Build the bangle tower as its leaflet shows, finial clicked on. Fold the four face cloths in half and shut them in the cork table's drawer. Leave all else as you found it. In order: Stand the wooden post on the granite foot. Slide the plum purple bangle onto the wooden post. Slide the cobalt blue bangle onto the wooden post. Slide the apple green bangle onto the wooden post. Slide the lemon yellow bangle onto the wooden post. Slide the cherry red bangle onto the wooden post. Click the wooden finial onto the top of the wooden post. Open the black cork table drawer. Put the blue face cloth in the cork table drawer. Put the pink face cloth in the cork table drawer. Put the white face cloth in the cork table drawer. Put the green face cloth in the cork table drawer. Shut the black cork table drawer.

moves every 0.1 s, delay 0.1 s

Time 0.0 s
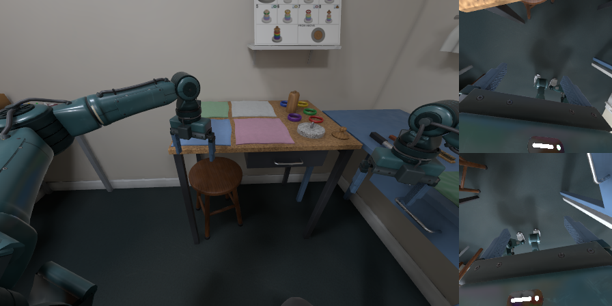C536 R598589326500600500594500467110e622544255 L473584364500600500594500466110e411538321 E519536

hold
E493490
E476466
E457438
E446423
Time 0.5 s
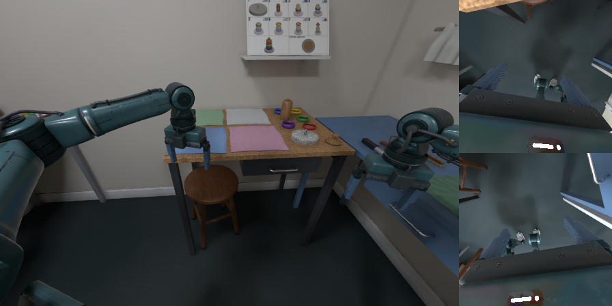C529 R590591332500600500597500474110e619546264 L463586360500600500597500474110e404541313 E515529

E451429
hold
hold
hold
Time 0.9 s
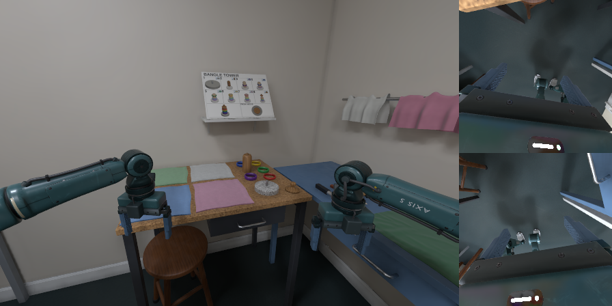C516 R572597345500600500600500490110e612552283 L441591352500600501600500490110e391546295 E505516

hold
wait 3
E499503
E495522
E489553
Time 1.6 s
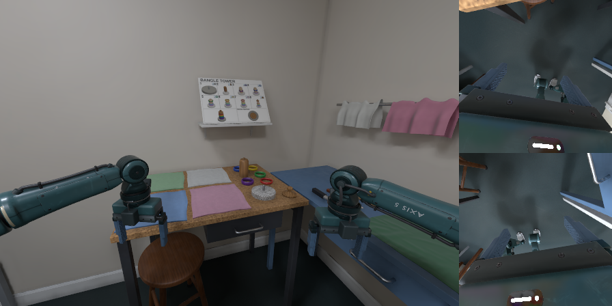C516 R571597346500600500600500491110e611552283 L440591351500600501600500491110e391546294 E505516

E483588
E477616
E474631
E474631
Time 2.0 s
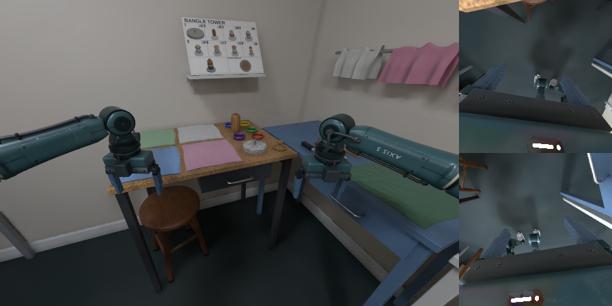C537 R562588352500600500600500498110e607543293 L431583348500600501600500498110e386538288 E501537

E478615
E484584
hold
hold
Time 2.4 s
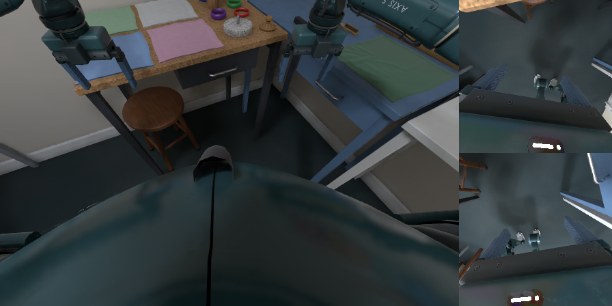C563 R551580363500600500600500507110e601535308 L421575348500600501600500507110e381529284 E496563

hold
hold
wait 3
E498495
E494474
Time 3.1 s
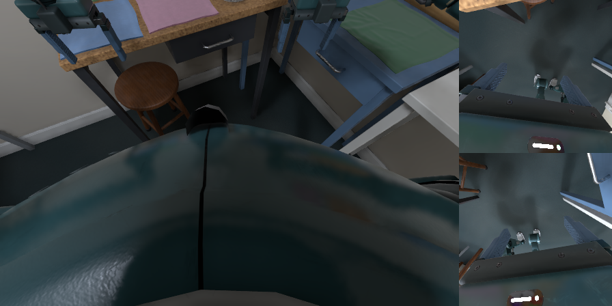C566 R550579365500600500600500508110e600534310 L420574348500600501600500508110e381529283 E495566

E487442
E480412
E477398
E478405
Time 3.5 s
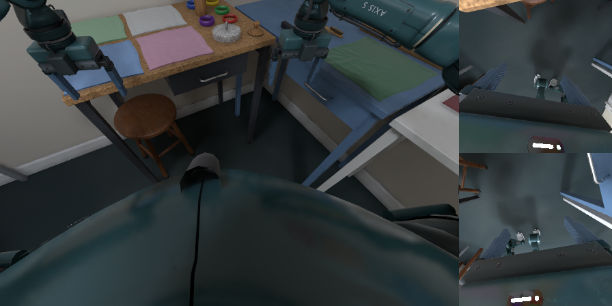C552 R542583363500600500599500514110e596538312 L414578339500600501599500514110e378533273 E492552

E485432
hold
hold
hold
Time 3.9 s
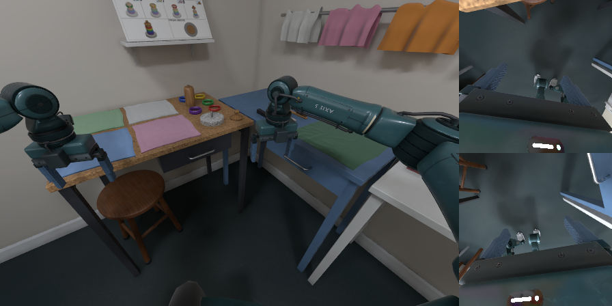C535 R534589363500600500598500520110e590544315 L407584330500600501598500520110e376538262 E488535

hold
hold
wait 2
R500497500 L500497500
R500491500e500491500 L500491500e500491500
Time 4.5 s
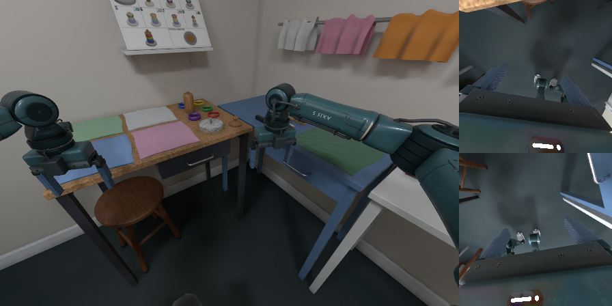C535 R533589363500600500598500520110e590544315 L407584330500600501598500520110e376538261 E488535

R500484500e500483500 L500484500e500483500
R500477500e500478500 L500477500e500478500
R500475500e500478500 L500475500e500478500
R500474500e500476500 L500474500e500477500
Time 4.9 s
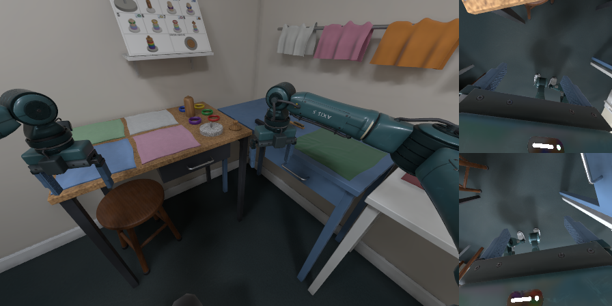C535 R533588363500600500598500520110e590544315 L407583330500600501598500520110e376538261 E488535

R500476500e500476500 L500476500e500477500
R500477500e500477500 L500477500e500477500
R500479500e500478500 L500478500e500477500
R500478500e500478500 L500478500e500477500
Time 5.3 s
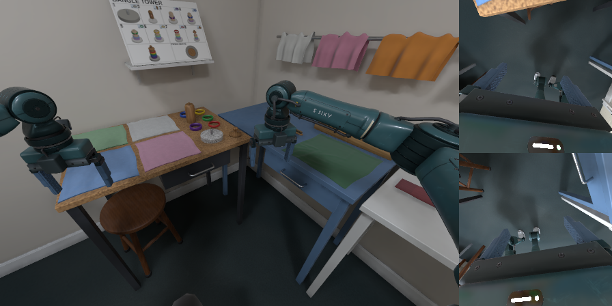C535 R533587363500600500598500520110e590543315 L407582330500600501598500520110e376538261 E488535

R500478500e500478500 L500478500e500477500
R500481500e500479500 L500481500e500479500
R500488500e501484500 L500488500e499484499
hold
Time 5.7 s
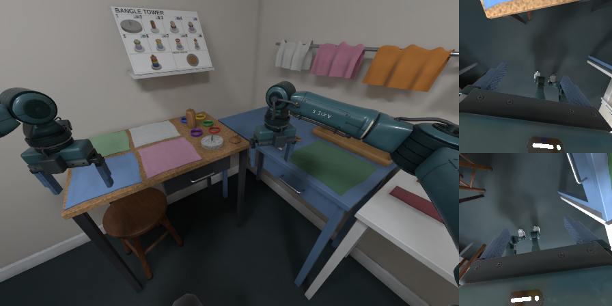C535 R533589363500600500598500520110e590544315 L407584330500600501598500520110e376538261 E488535

hold
R500500500 L500500500
hold
hold
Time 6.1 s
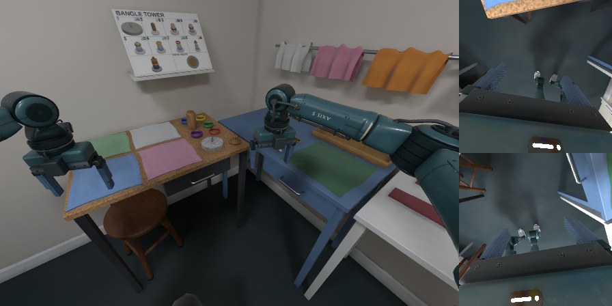C535 R533589363500600500598500520110e590544315 L407584330500600501598500520110e376539261 E488535

B501499501
B506496506
B515490515
B525484525
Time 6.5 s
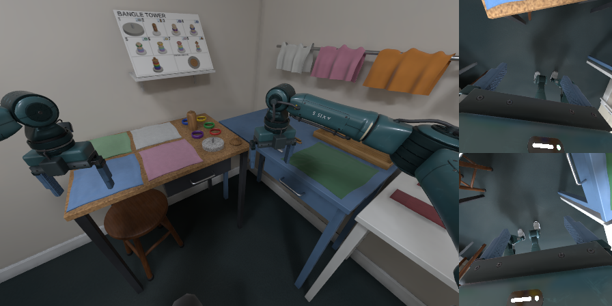C535 R533589363500600500598500520110e590544315 L407584330500600501598500520110e376539262 E488535

B534478534
B541473541
B547470546
B550468550
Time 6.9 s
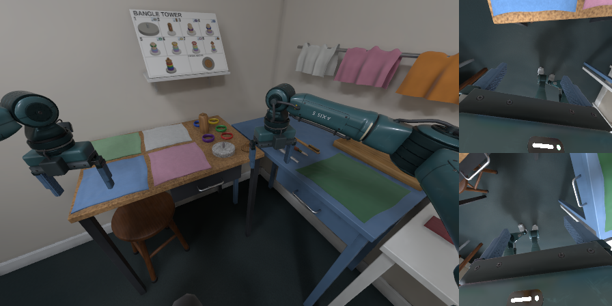C535 R533589363500600500598500520110e590544315 L407584330500600501598500520110e376539262 E488535

B552468552
B552468552
B551469550
B547470546
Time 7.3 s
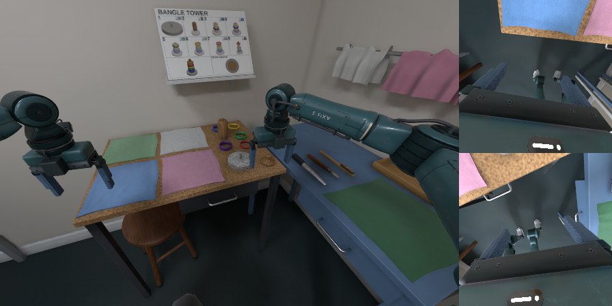C535 R533589363500600500598500520110e590544315 L407584330500600501598500520110e376539261 E488535

B541474541
B533479534
B525484526
B515489516
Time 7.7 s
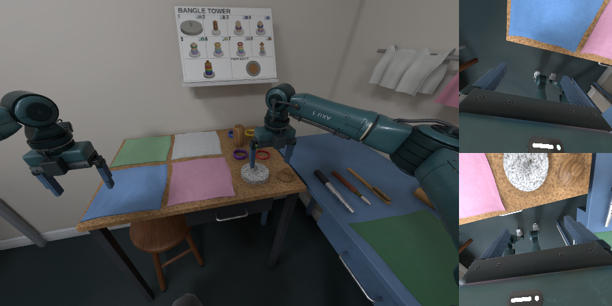C535 R533589363500600500598500520110e590544314 L407584330500600500598500520110e376539261 E488535

B506495506
hold
hold
hold
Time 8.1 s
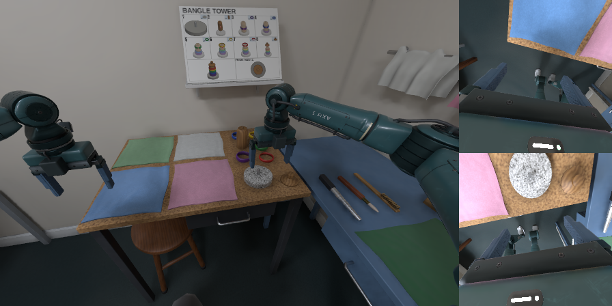C535 R533589363500600500598500520110e590544315 L407584330500600501598500520110e376539262 E488535

hold
hold
B506499500
B517496499
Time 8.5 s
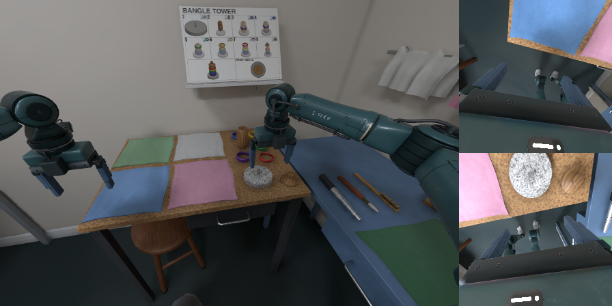C535 R533589363500600500598500520110e590544315 L407584330500600501598500520110e376539262 E488535

B530493499
B541490499
B550488499
B557487498
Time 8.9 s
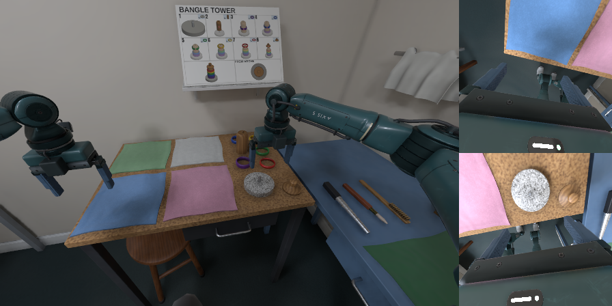C535 R533589363500600500598500520110e590544315 L407584330500600501598500520110e376539262 E488535

B562486498
B564485498
B563485499
B560486498
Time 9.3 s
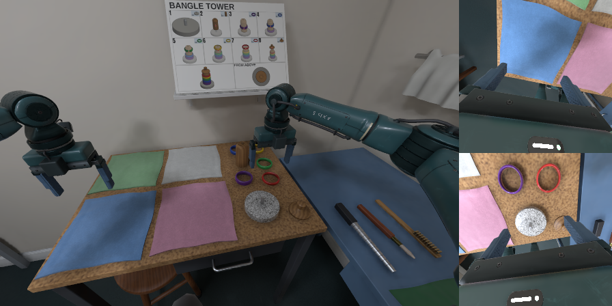C535 R533589363500600500598500520110e590544315 L407584330500600501598500520110e376539261 E488535

B556487498
B548489499
B538491499
B527494499
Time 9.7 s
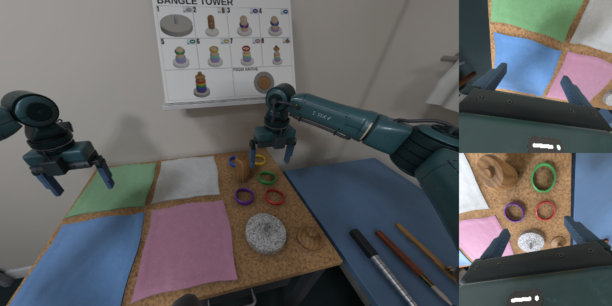C535 R533589362500600500598500520110e590544314 L407584330500600500598500520110e376539261 E488535

B515497499
hold
hold
hold
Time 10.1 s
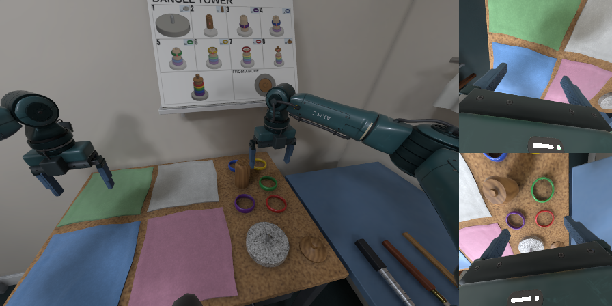C535 R533589363500600500598500520110e590544315 L407584330500600501598500520110e376539262 E488535

hold
hold
hold
hold
R494501503503500501496
